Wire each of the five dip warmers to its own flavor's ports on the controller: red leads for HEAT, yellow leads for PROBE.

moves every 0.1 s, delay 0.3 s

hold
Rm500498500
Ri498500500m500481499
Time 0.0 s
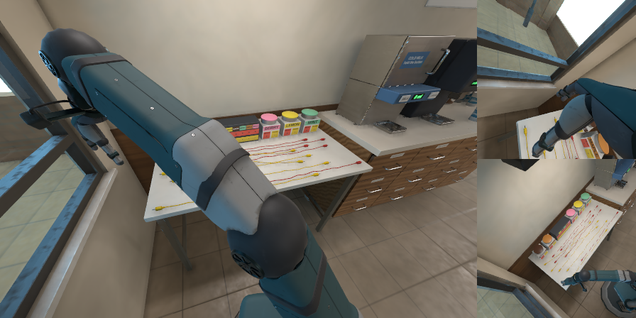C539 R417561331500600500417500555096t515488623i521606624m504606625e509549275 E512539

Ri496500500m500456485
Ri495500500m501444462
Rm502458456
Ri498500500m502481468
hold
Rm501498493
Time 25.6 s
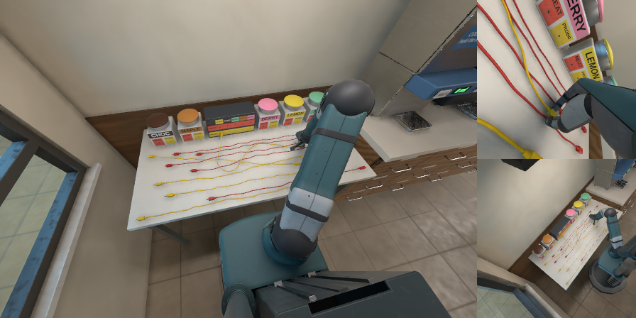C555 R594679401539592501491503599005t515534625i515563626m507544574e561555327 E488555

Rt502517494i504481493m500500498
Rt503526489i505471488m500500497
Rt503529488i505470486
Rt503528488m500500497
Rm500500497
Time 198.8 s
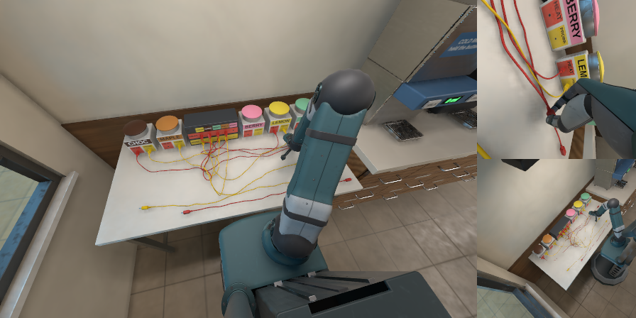C555 R574670392548586516468501595001t515536624i516558626m507545564e550545318 E488555

R443494493499486500500t503521492i503479491
R442496493499485499500t503523490i503476489
R442497492498485499500t504526489i505475488
R441497492498485499500i505475488
R441498492498485499500
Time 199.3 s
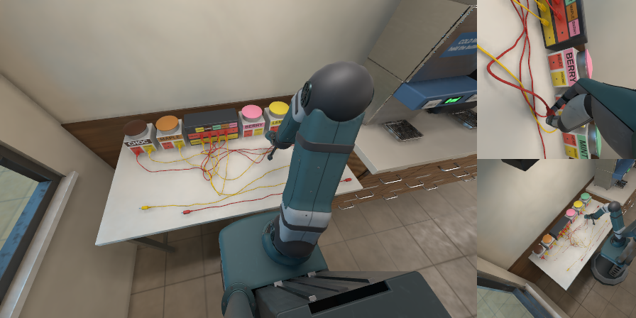C555 R547662389545586525448503585002t515535624i516558626m507545562e539538308 E488555

R441499492499484499500
R440499492499484499500
R440499491499484499500
R440500491499485499500
R441500491499485499500
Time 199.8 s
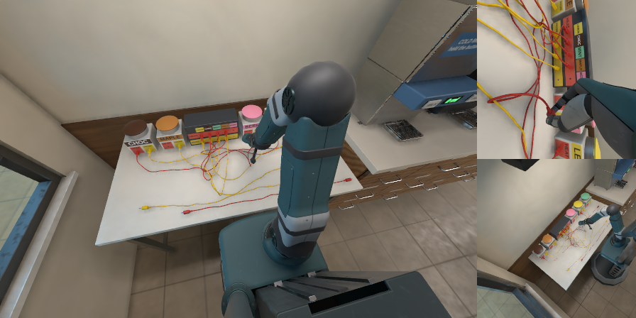C555 R518660385539585535426507567001t515535624i516557626m507545562e530537305 E488555

R440500491499485498500
R440501490499485498500
R440501490499486498500
R440501490499486498500
R441501491499487498500
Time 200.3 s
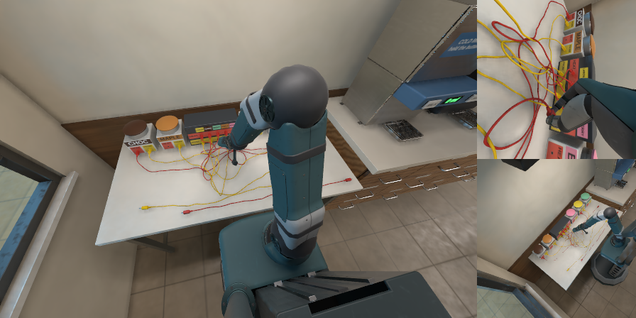C555 R488660381531585543411511544001t515535624i516557626m507545562e520538304 E488555

R441501491499487498500
R441501490500487499500
R441502490500488499500
R441503491500488498500
R442503492500489498500
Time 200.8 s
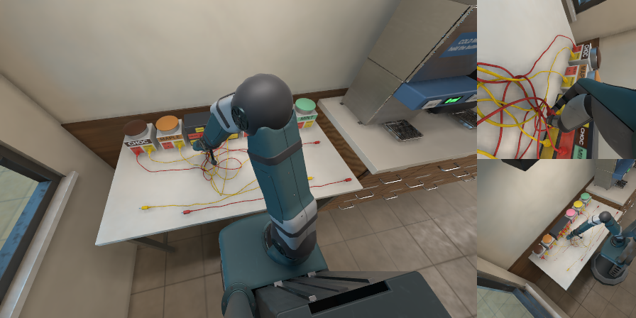C555 R458660378523584548403516520001t515535624i516557626m507545562e509542306 E488555

R442504492500490498500
R442505492500490498500
R442506492500490498500
R444508494500490497500
R445511497500491497500
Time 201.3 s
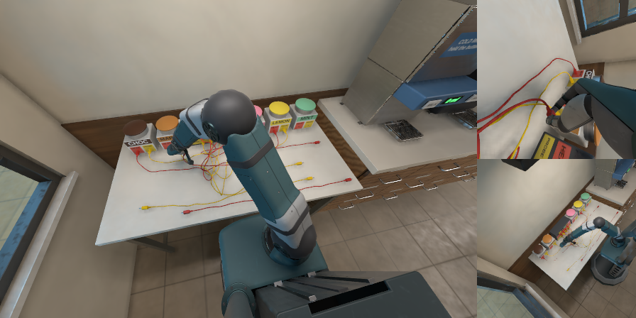C555 R427662374516584552402520499001t515535624i516557626m507545562e495550308 E488555

R450516504501492496500
R461520511501493496500
R486518517501497497500
R508513520501500498500
R513507515500501499500t505523491i504478491
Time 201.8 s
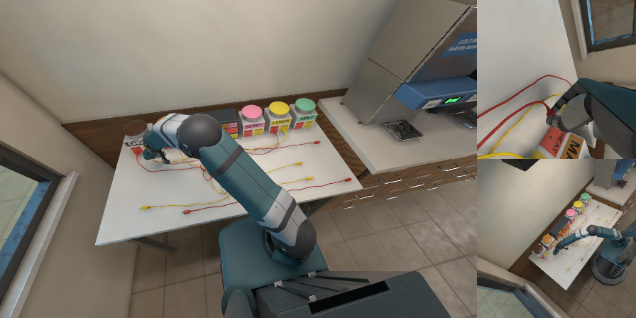C555 R398667374513583554405527482001t515535624i516557626m507545562e479567311 E488555

R507503507500501500500t505520492i504481492
R503501502t504513496i502488496
Rt503512496
R501499501500500500500
hold
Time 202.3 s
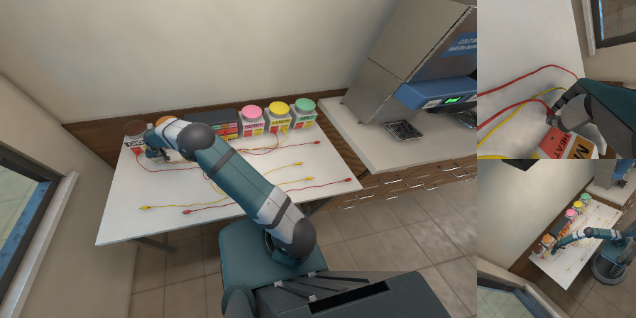C555 R397674381516582555407531481001t516535624i518558626m507545562e476575316 E488555

R500500500
hold
hold
hold
hold
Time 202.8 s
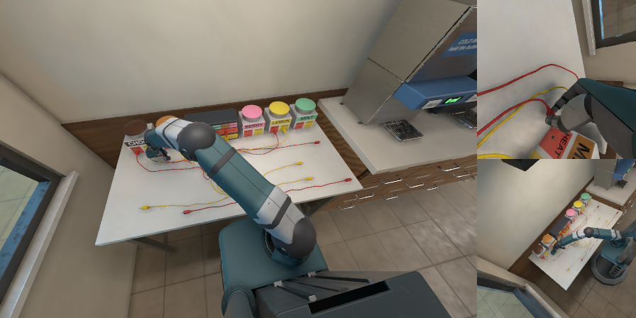C555 R398674381516582555407531481002t516535624i516558626m507545562e476575316 E488555

hold
R500500500
hold
R503500504500499497500
R508501509499497494500
R509502513499496493500
R507502514499497495500
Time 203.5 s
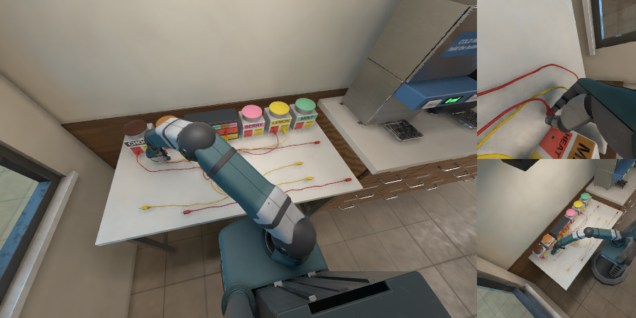C555 R398674381516582555407531481002t516535624i516558626m507545562e476575316 E488555

R503501512500499497500
R501500509
R499500507
R499500504
R500500503
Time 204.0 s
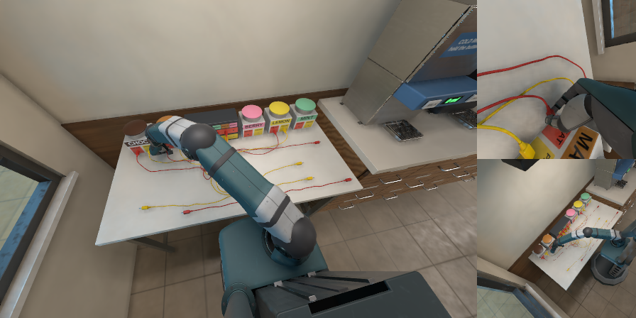C555 R401674387521581555411539476002t517535624i516558626m507545562e476579319 E488555

Rt501515495i503485494m500500501
Rt501517494i503483493
R500500501t501520493i503480492
Rt501523491i503477490
R500500502500499499500t502526489i505475488
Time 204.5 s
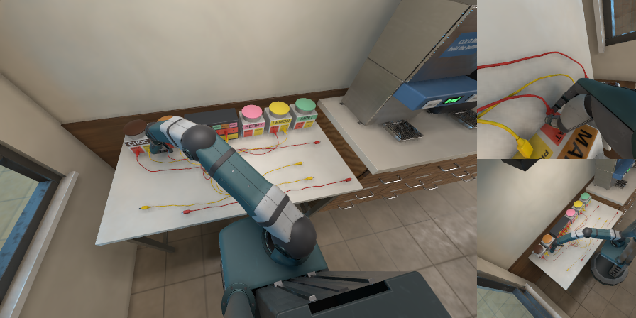C555 R400674389521581555411539476002t517535624i516558626m507545562e476581320 E488555

R501499503499499498500
R501499504499499497500i504474488
R500499506499498497500
R500499507499498497500
R500500508499497497500
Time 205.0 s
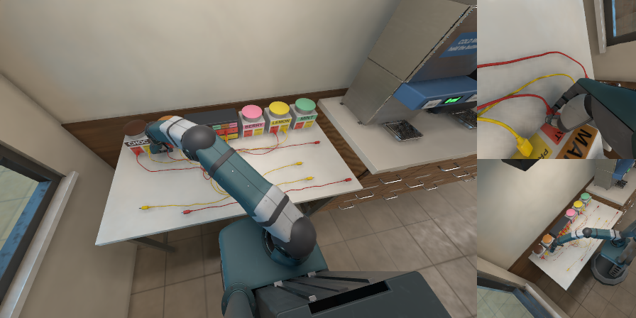C555 R401674389522581555412541475001t517535624i516558626m507545563e475581320 E488555

R501500509500497497500
R501499509500498498500t500524490
R501500509500499499500
R500501510
R500501510
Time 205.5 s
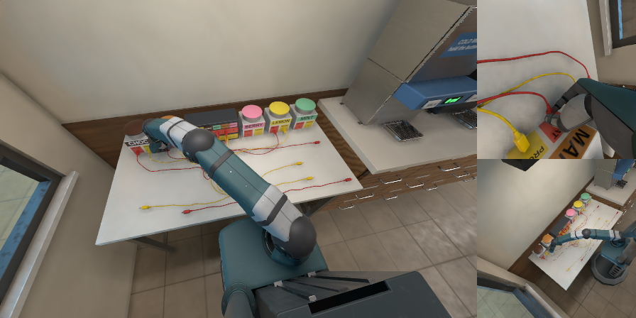C555 R400674391524580555416546470001t519536624i516558626m507545563e474586322 E488555

R500501508t497524490
R500501507
hold
hold
R501501505t497517494i504481493
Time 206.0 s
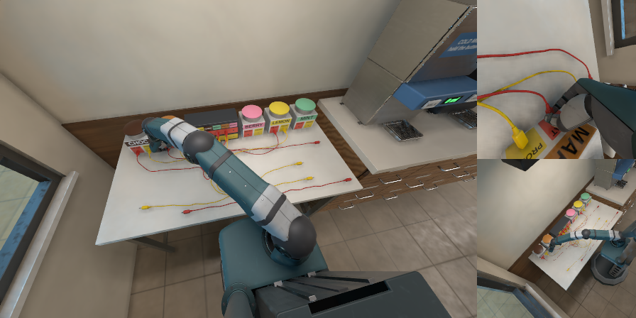C555 R400674392525580554417547469001t520536624i516558626m507545563e474589323 E488555

R502501502t499505498i501494498
R502501501t500499500i499501500
R502501500t499496500i497502499
R501501500t500494500i499505499
Rt497492500i499505499m500501503
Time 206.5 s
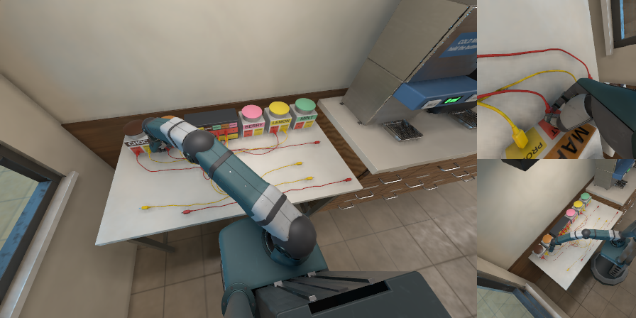C555 R400674392524580555417546469002t520536624i517560626m507545563e474588322 E488555

R500500499t497496501m500498507
Rt497498501i500502500m499498508
R500497498t498500500m499499505
R499487491500499500500t498500500i500499500m499501503
R502476483m500500502
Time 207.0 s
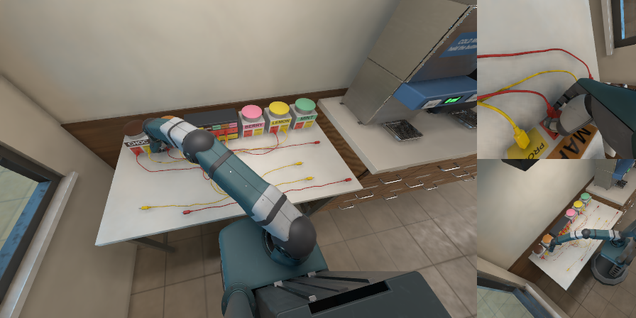C555 R400674391524580555417546469012t517528624i515566625m507544567e474587322 E488555

R520473479500503502500m500500502
R540475478499507503500m500500502
R553479481499509503500m500500502
R559484485499511503500
R562490489499512503500
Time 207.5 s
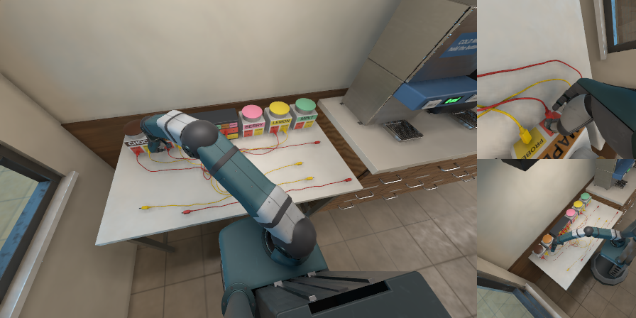C555 R406665385524581554415544471011t515528624i515566625m506544572e478575318 E488555

R563493491499513503500
R564494494498514503500
R563495496498515503500
R564497498499515503500
R565498499499516503500
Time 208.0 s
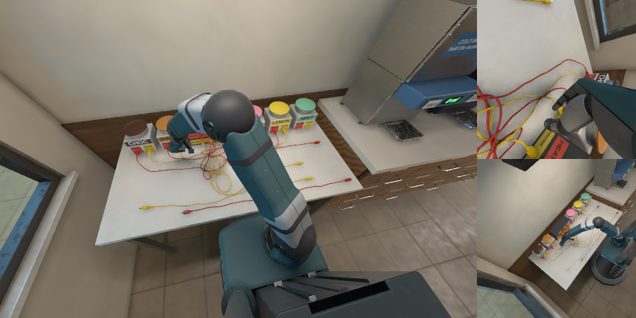C555 R437658377529583548408538490011t515528624i515566625m506544574e496550309 E488555

R566498500499517503500
R565498501500518503500
R565499502500519504500
R566499502500520503500
R567499502500520503500
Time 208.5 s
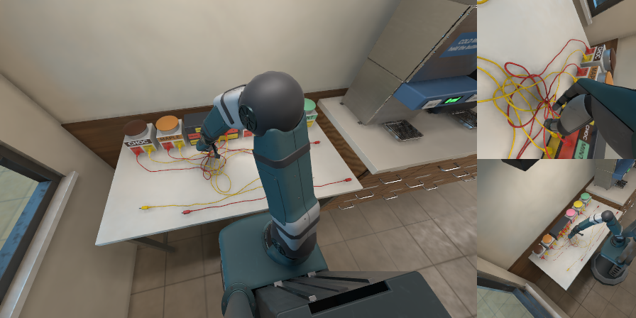C555 R471657374536585538407532517011t515528624i515566625m506544574e513539303 E488555

R568500502501521503500
R568500503501522503500
R568500503501523503500
R568501503501523503500
R569501502502523503500
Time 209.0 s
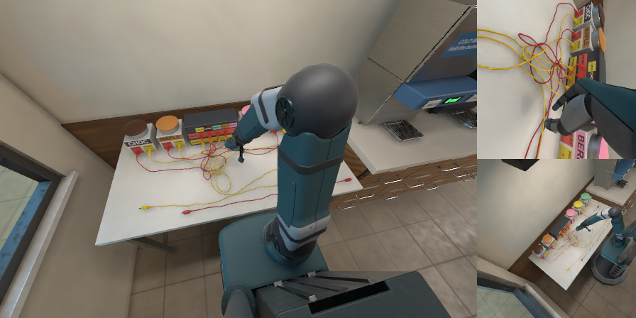C555 R505657373541588524417524550011t515528624i515566625m506544574e526534297 E488555

R570501501502524503500
R570501501502524503500
R570502501503524503500
R570503500503524502500
R570505498503523502500
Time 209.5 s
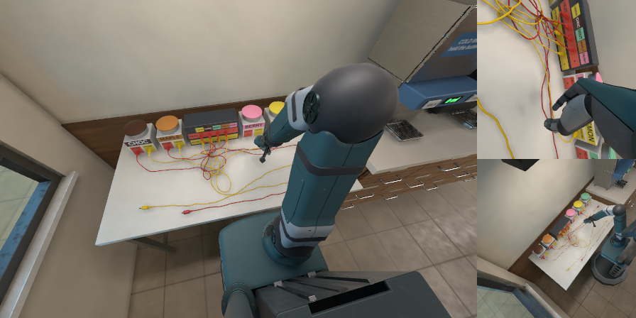C555 R538657373541591509444518581011t515528624i515566625m506544574e535533294 E488555

R570507497503523502500
R568512496503522502500
R562517496503520502500
R544525497503514501500
R524529498502507500500
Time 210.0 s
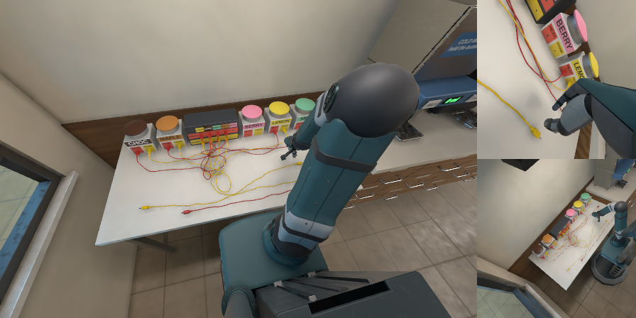C555 R572660372537593497482510598011t515528624i515566625m506544574e544534297 E488555

R511520499
R505508499
hold
hold
hold
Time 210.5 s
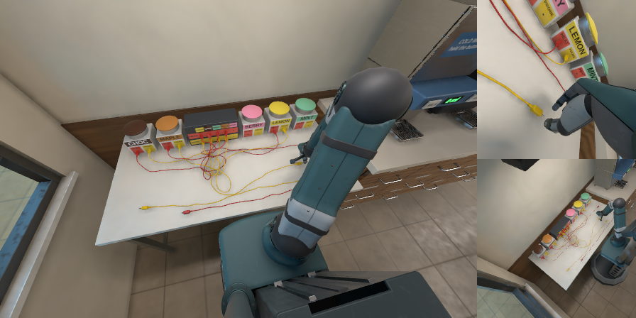C555 R587671370534594493499507600011t515528624i515566625m506544574e555540308 E488555

hold
hold
R491508499501499500500
R484517498502498500500
R487520499
R494519500501499500500
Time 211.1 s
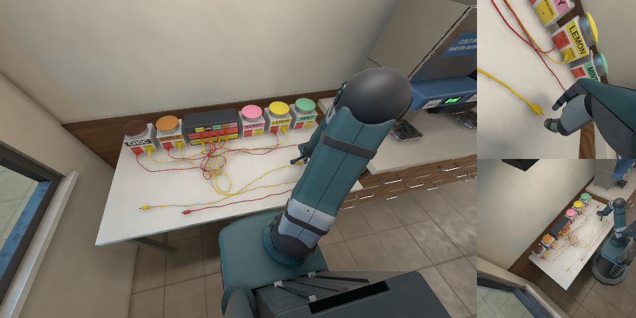C555 R587671370534594494499507600011t515528624i515566625m506544574e555540308 E488555

R498512500
hold
hold
Rt500505500i500496500
hold
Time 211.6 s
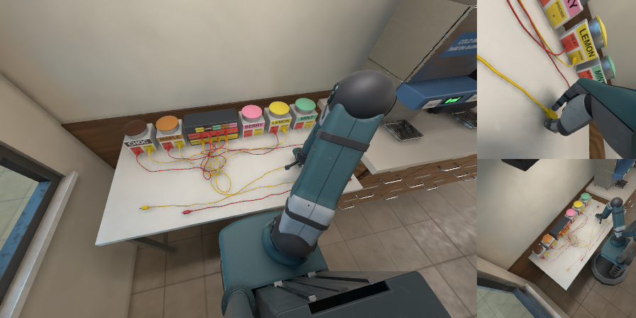C555 R583679370535594497497504600011t515528624i515565625m506544574e556545315 E488555

hold
Rt500504500i501495500
Rt500504500i501495500
Rt500504500i501494500
Ri501493500
Rt500505498i501492497
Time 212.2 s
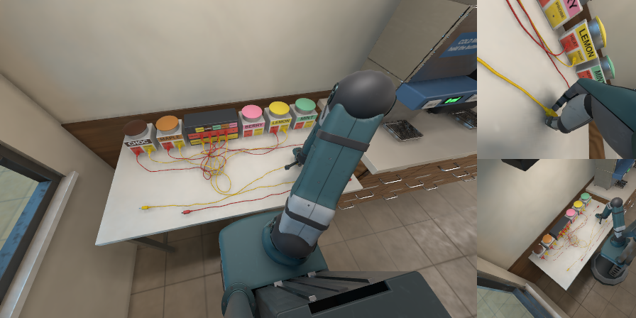C555 R583679370535594497497504600006t515533624i515564626m506544574e556545315 E488555

Rt501515494i503483493m500500497
Rt503523490i505475488
Rt503525490i505474489m500500497
Ri505475489m500500497
Rm500500497
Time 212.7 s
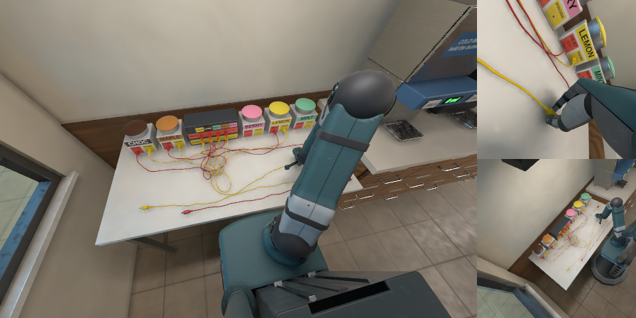C555 R582679370535594497497504600001t515536624i515560626m506544574e556545315 E488555

Rt502523490m500500497
Rm500500497
hold
R500495499m500500497
R500483499
R504470504499499499500t502520492i504477491m500500497
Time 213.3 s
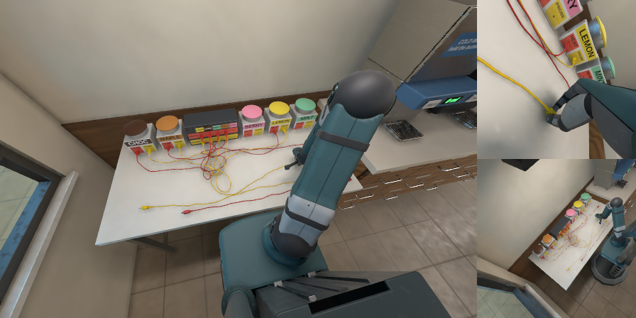C555 R582679370535594497497504600000t516537624i515560625m506544567e556545315 E488555

R511461512498498498500t501513496i503485495m500500497
R519465523496495496500t501509497i502488496m500501498
R527476533493490493500
R531487539491485491500t501511496i501486495
R533494542489481489500t502514495i502484494
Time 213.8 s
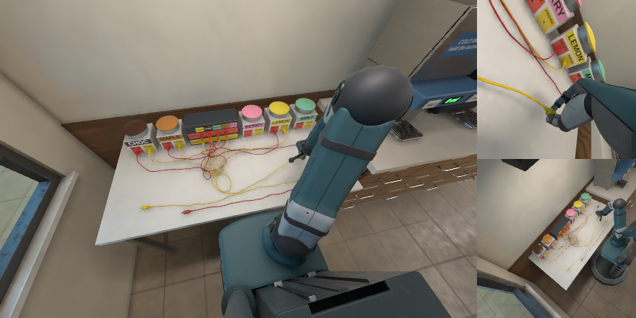C555 R585666374537593496494507600000t516537624i517560626m506544563e553539307 E488555

R533498541489478488500t502517493i503482493
R533501540489477487500t502520492i503480492
R531503539489476488500t502522491i504477490
R529506537489475488500t502524490i504475489
R527509533489474488500i505475489
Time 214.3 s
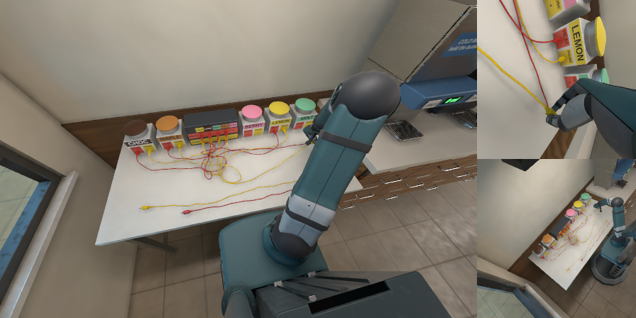C555 R603660394555583494467529590001t516537624i516560625m506545563e558544314 E488555

R524513528489474489500
R517515522489474490500t503523490
R509515518490474490500
R500514514491473491500
R492512510491473492500
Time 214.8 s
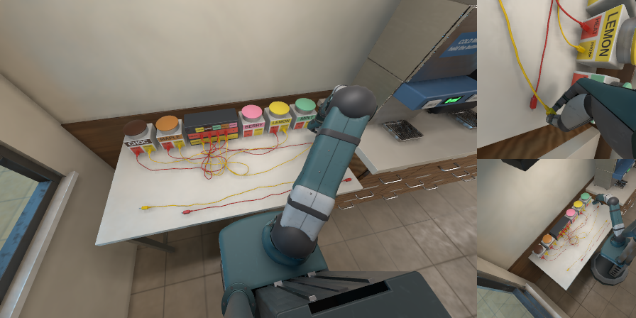C555 R618665413571570508440555558000t516537624i516560625m506545563e566559329 E488555

R486510508492472492500
R482510507492472492500t502520492i504478491
R482508505492474494500t501518493i504480492
R484506504494479495500t500510497i502487496m500500499
R489504503496486497500t500509497i502488496
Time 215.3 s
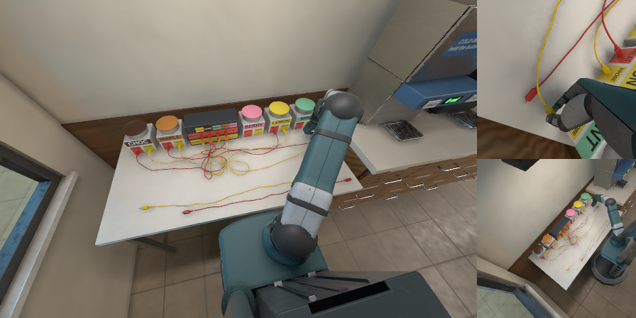C555 R615671420571562534432572513000t516537624i516560625m506545563e567568335 E488555

R494502502498492498500
R498501501
hold
hold
hold
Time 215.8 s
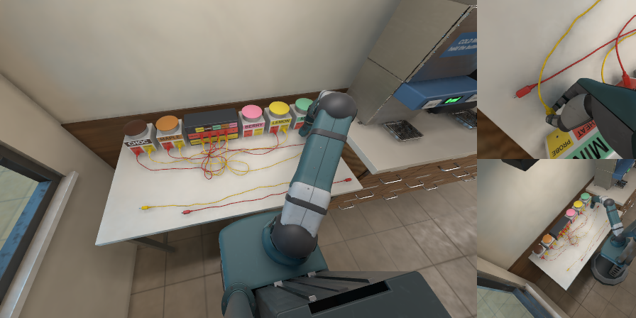C555 R609674422564560548437577488001t516536624i516560626m507545562e564569337 E488555

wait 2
R505501508502500499500
R509502516504500498500
R508503519504500499500
R505501517503500499500
R501500513
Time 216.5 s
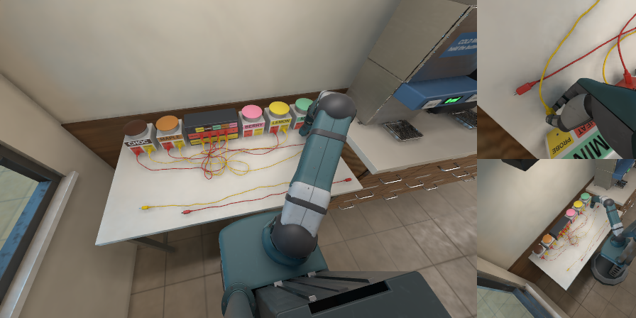C555 R610674425564559549438577489001t516536624i516560626m507545562e565570338 E488555

R499500508
R499500506
hold
R500500502
hold
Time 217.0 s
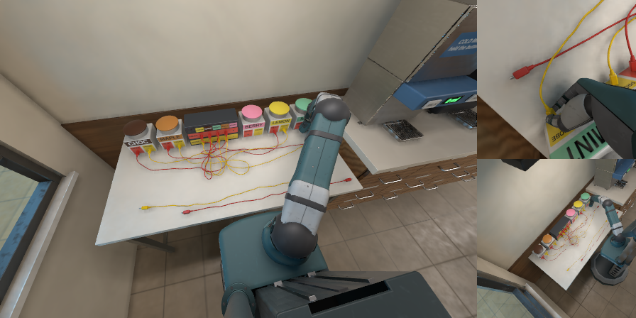C555 R612675432565556551438578492001t516536624i516560626m507545562e565575341 E488555

Rt500512496i502487495m500500501
Rt500514495i502484494
Rt500518493i503481492
R499499504498499501500t501521492i504479491
R499498507496498501500t501523491i504476490
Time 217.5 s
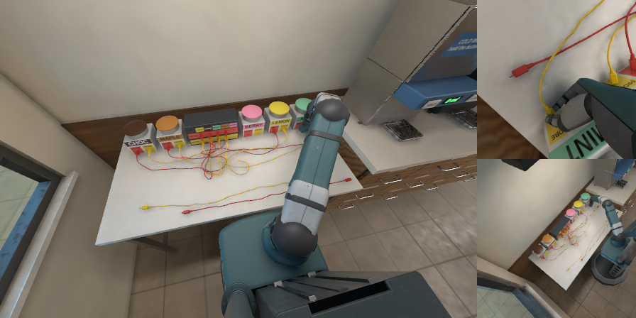C555 R612675433565556551438578492001t517536624i516560625m507545562e565576341 E488555

R500498508496497501500t501524490i504475489
R500499507497498500500
R500500506498498500500
R500499507498498500500
R500499508498498500500
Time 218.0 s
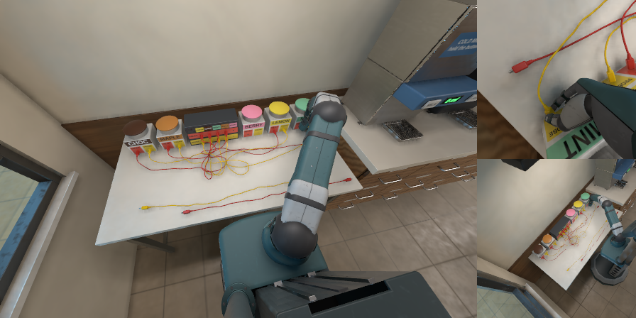C555 R611674435563560550438577486000t519537624i519559625m507545563e565579343 E488555

R499499509499498500500
R499499509
R499500509
R500501508
hold
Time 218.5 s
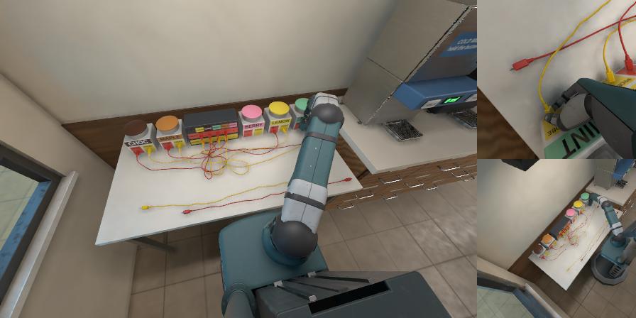C555 R611674436561562550438576482000t520537624i518560625m507545563e566582344 E488555

Rt496522490
hold
Rt498523490
hold
R501500506500500500500t498517493i501480492
R501500504t499506498i500493498
R501500502t500499500i500501500
R502501501t500497500i501503500
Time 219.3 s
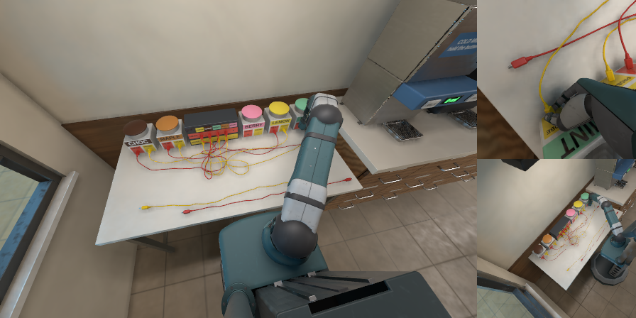C555 R611674437561562549438576482000t521538623i518560626m507545563e566583345 E488555

R502501499t500495500i501504500
hold
Rt499497500i500501500m500500501
Rt497497501i498500500m500499505
Rt496497501i497500500m500500506
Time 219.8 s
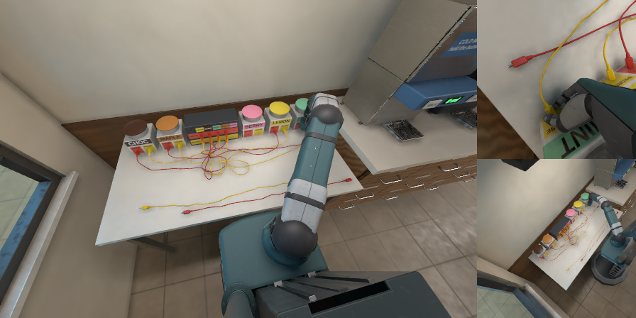C555 R611674436561562549438576481005t521534624i518563626m507545563e566583344 E488555

R498498498t496497501m500500506
R491490492502504501500m500500506
R485482485504509502500t498499500m500500502
R488480481506516504500m500500502
R495482481507523506500m500500502
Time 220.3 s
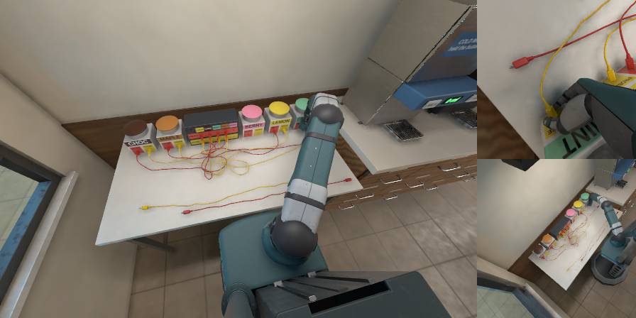C555 R611674436561562549438576482010t517530624i516565626m507545569e566582344 E488555

R501486483508526508500m500499503
R504488484508527508500m500500502
R506489485508526508500m500500501
R508490486509526508500
R509491486509526508500
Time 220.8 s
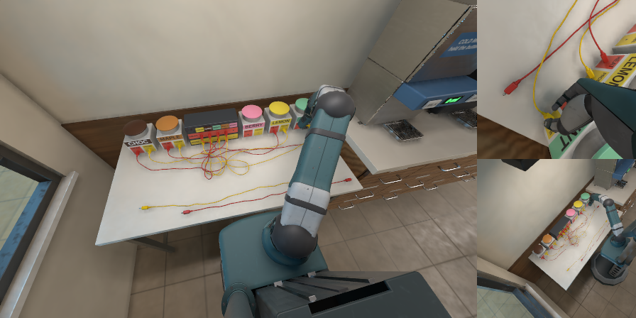C555 R608665426570562535431571512011t515529625i516565626m507544573e562567336 E488555

R509492487509526509500
R510492487509526509500
R511494488510525509500
R512495488510525509500
R512498488510525509500
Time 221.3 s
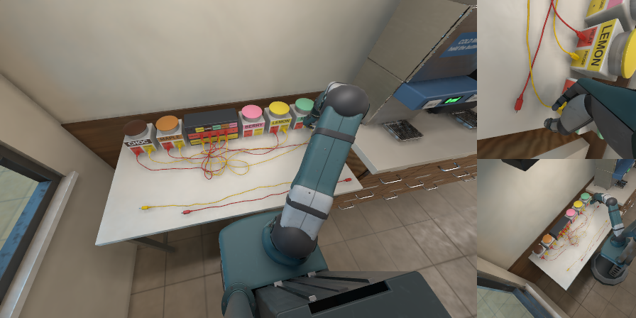C555 R612660418571570511438554556011t515529624i516565626m507544574e563560330 E488555

R513501490511525510500
R515505491511525510500
R514512492511524510500
R512519493512523510500
R508524496511520509500
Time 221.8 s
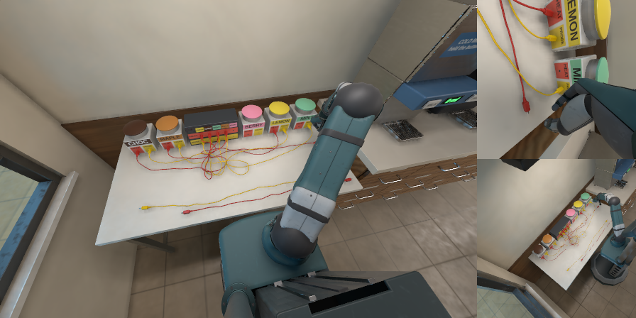C555 R618659411558581494465531588011t515529624i516565626m507544574e566556325 E488555

R505526498509516507500
R502518499505509504500
R500507500
hold
R500500500500500500500
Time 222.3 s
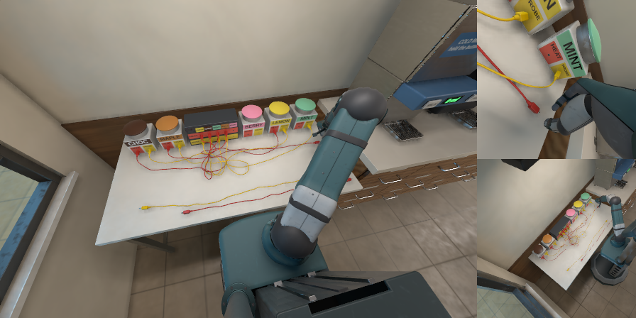C555 R622669408540591491500510600011t515529624i516565626m507544574e570560327 E488555

hold
hold
hold
R491507500501499500500
R483515500501498500500
R487519499
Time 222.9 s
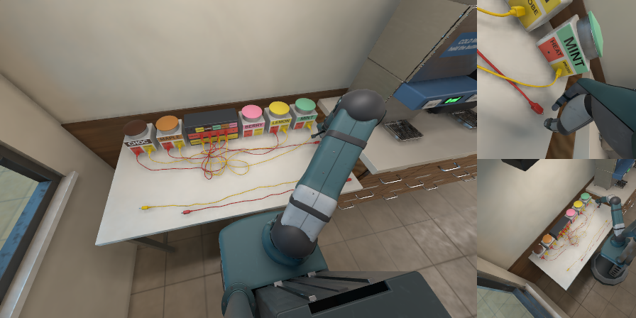C555 R622671408539592492502508600011t515529624i516565626m507544574e571561327 E488555

R495518500
R498512500
hold
hold
Ri500501500
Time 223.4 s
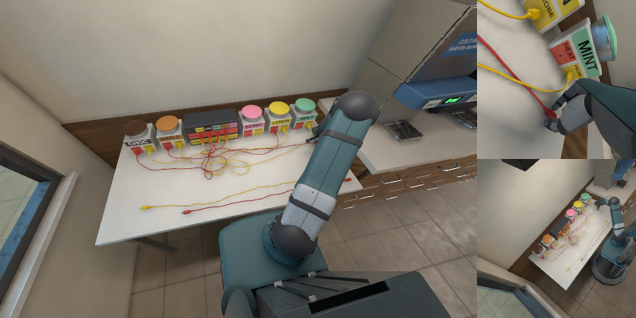C555 R618679408539592493500507600010t515529624i516564626m507544574e570563330 E488555

Rt500505500i500495500
hold
Rt500505500i501494500
Rt500505500i501493500
Rt500505500i501493500
Rt500505498i501492497
Rt501515494i503483493m500500497
